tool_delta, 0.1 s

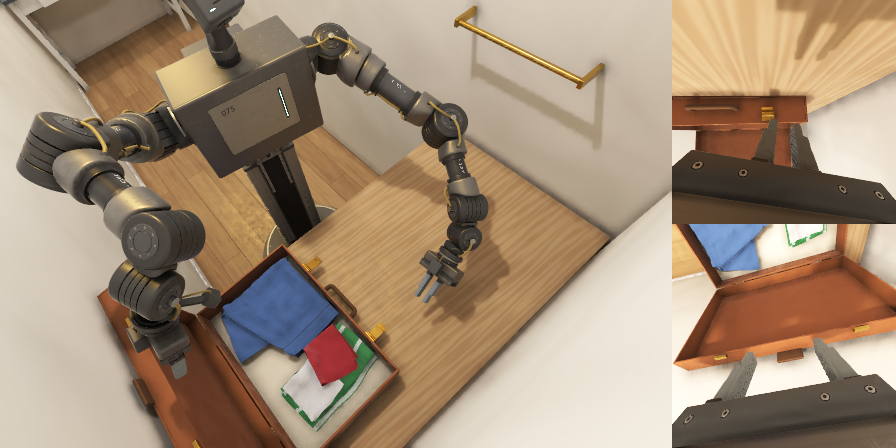R -396 637 116, -32 91 -26, 65 2 -76, 79. L 106 1035 325, -57 52 -63, 62 -23 -75, 19. Base. Camera 1927, -12 87 48, 99 14 0

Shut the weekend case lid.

R489500510500499500500 L500500500 B500500500
